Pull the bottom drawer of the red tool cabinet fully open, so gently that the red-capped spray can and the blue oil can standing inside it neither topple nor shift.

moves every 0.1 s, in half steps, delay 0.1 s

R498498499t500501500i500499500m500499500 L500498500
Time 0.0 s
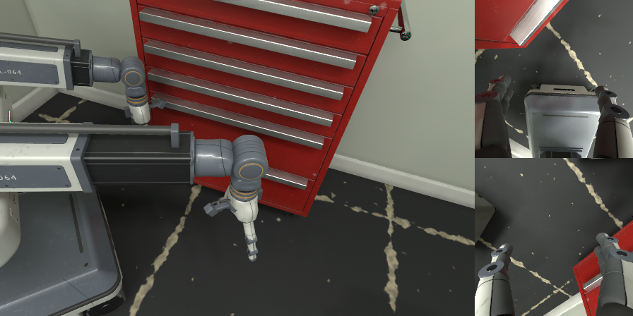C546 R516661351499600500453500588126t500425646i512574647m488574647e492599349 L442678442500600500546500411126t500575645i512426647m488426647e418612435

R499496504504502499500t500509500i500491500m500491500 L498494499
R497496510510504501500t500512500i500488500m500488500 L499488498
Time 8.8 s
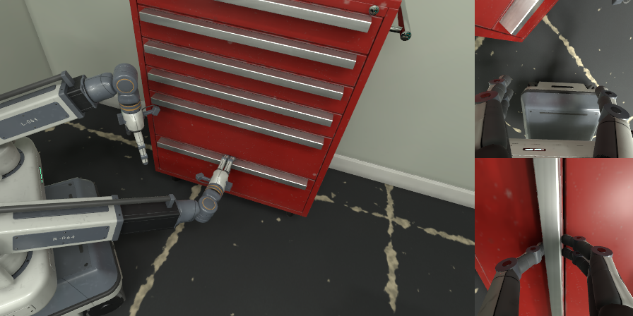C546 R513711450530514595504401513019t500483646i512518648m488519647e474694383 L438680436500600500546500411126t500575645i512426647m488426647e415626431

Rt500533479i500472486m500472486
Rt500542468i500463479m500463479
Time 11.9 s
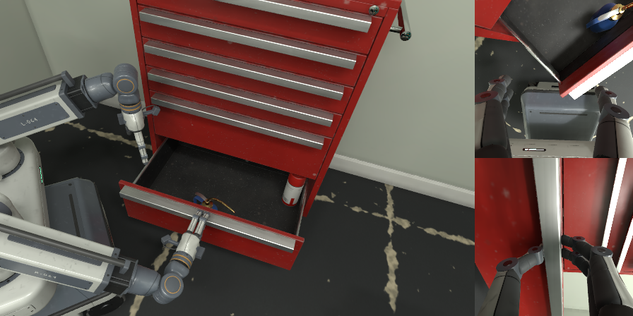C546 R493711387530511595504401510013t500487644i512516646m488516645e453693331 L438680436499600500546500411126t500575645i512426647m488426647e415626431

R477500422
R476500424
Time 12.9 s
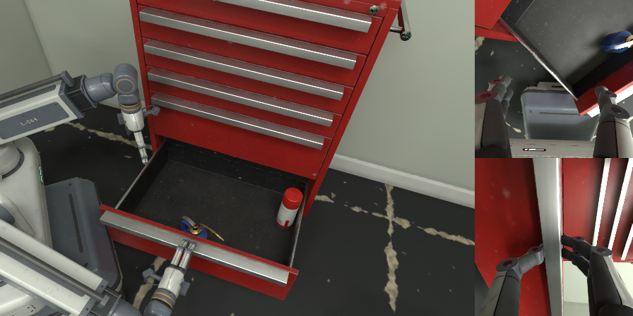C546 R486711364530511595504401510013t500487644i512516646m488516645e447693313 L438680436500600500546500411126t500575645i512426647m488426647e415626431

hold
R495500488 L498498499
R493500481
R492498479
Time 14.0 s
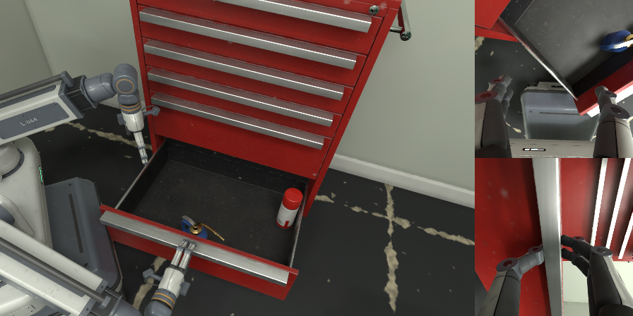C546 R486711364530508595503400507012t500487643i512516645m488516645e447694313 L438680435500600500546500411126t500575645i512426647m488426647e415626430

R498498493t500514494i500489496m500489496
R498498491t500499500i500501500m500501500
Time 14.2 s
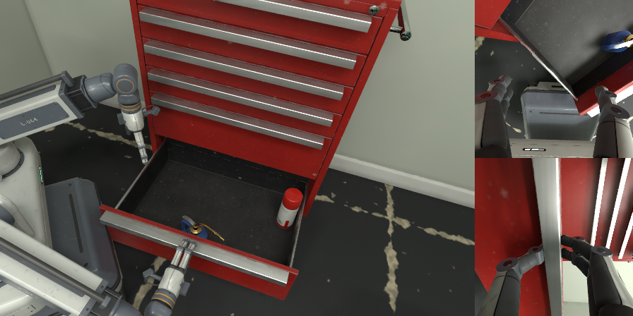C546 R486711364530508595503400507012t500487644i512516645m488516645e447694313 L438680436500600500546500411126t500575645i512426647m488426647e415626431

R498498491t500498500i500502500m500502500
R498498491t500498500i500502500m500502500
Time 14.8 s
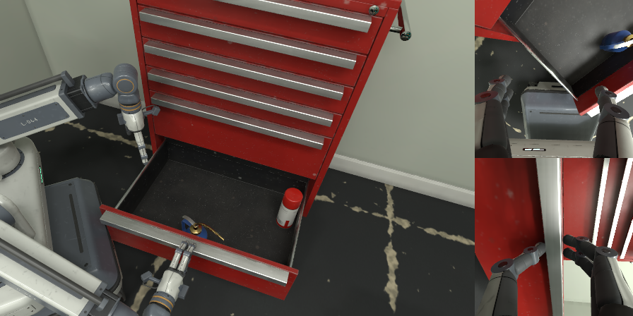C546 R485711361530511595504401510031t500476645i512524646m488524646e447693311 L438680436500600500546500411126t500575645i512426647m488426647e415626431

R481500443t500470500i500528501m500528501
R478500433t500474500i500528500m500527500
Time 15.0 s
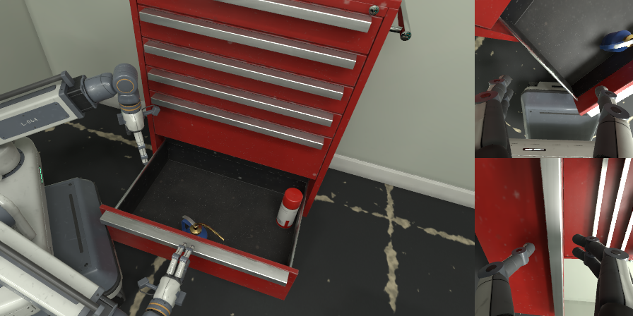C546 R484712356530511595504401510069t500455645i512541647m488542647e446693308 L438680436500600500546500411126t500575645i512426647m488426647e415626431

R478500431t500477501i500528500m500527500
R481500436t500482501i500521499m500520499
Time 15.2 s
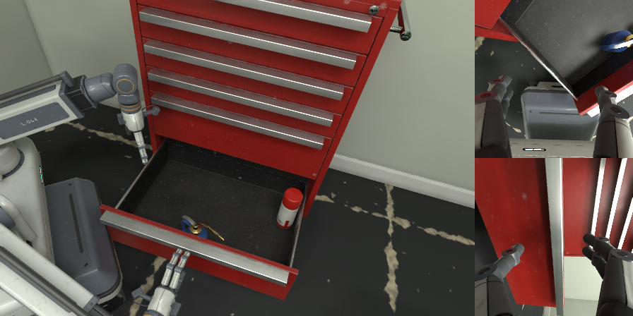C546 R481712349530511595504401510101t500440645i512558647m488558647e444693303 L438680436500600500546500411126t500575645i512426647m488426647e415626431

R485500452
R489500468t500495500
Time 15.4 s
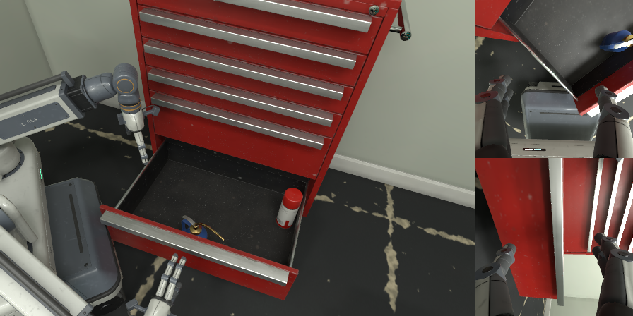C546 R479712342530511595504401510126t500428646i512572647m488572647e443694297 L438680436500600500546500411126t500575645i512426647m488426647e415626431

R494498484m500501500
hold
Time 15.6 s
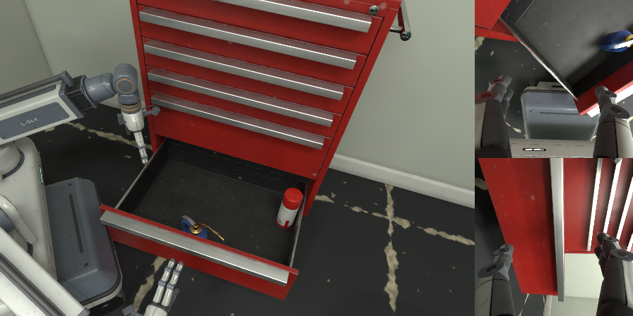C546 R478712340530511595504401510126t500425646i512574646m488574646e442694294 L438680436500600500546500411126t500575645i512426647m488426647e415626431

hold
hold
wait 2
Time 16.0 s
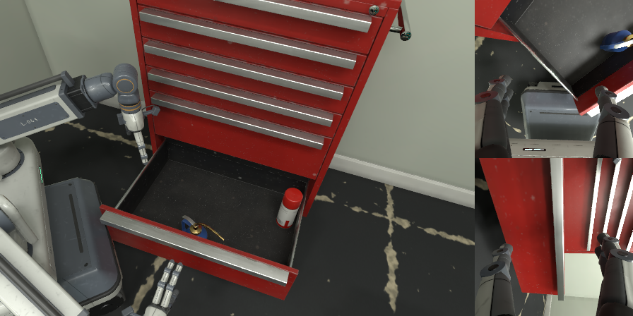C546 R478712339530511595504401510126t500425646i512575646m488574646e442694294 L438680436500600500546500411126t500575645i512426647m488426647e415626431

R502500501
hold
hold
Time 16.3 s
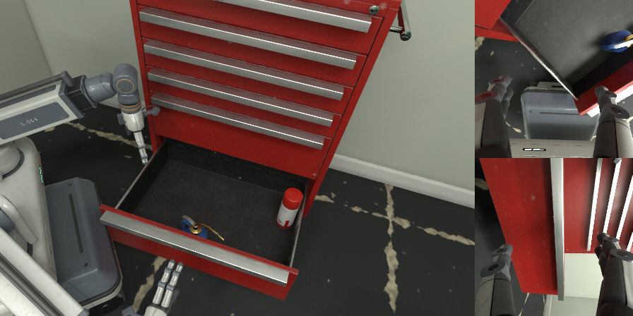C546 R479712339530511595504401510126t500425646i512575646m488574646e442694294 L438680436500600500546500411126t500575645i512426647m488426647e415626431

hold
hold
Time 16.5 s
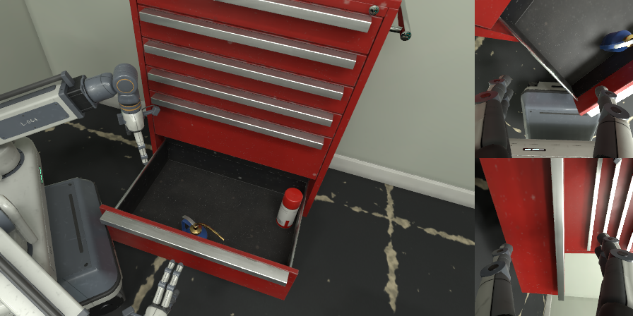C546 R479712339530511595504401510126t500425646i512575646m488574646e442694294 L438680436500600500546500411126t500575645i512426647m488426647e415626431

hold
hold
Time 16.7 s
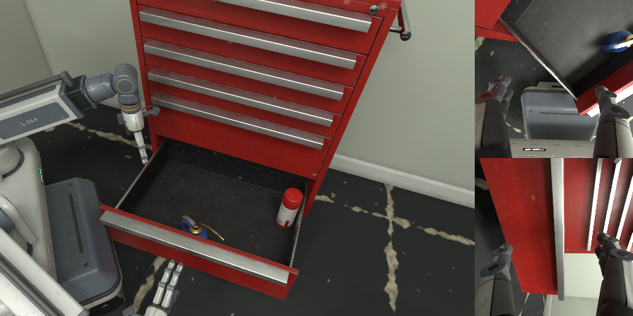C546 R479712339530511595504401510126t500425646i512575646m488574646e442694294 L438680436500600500546500411126t500575645i512426647m488426647e415626431

hold
hold
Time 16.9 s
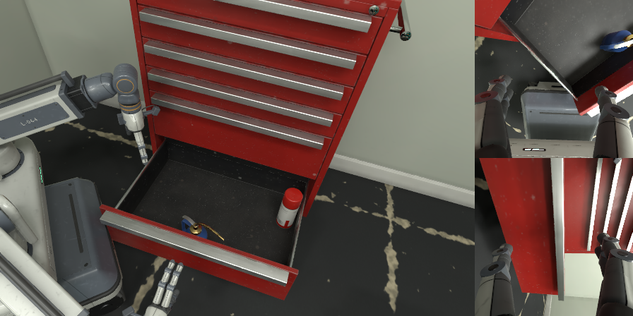C546 R479712339530511595504401510126t500425646i512575646m488574646e442694294 L438680436500600500546500411126t500575645i512426647m488426647e415626431

hold
hold
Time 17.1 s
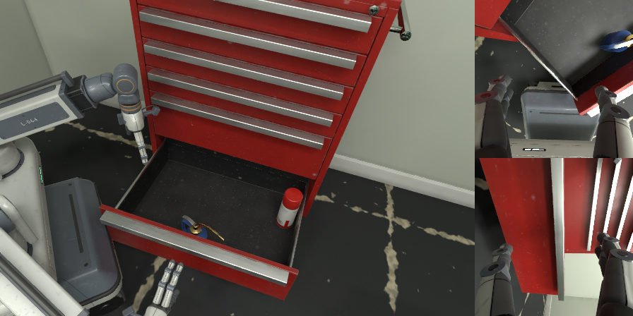C546 R479712339530511595504401510126t500425646i512575646m488574646e442694294 L438680436500600500546500411126t500575645i512426647m488426647e415626431

done
